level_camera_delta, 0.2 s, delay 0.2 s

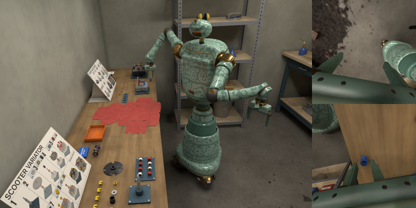R -87 781 2132, -1 100 -1, -100 -1 -5, 34. L 609 749 1176, 0 100 0, -61 0 79, 110. Base. Camera 832, -2 46 89, 100 4 0

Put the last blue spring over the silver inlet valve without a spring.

R500523500500500500500 L500500500 B500500500
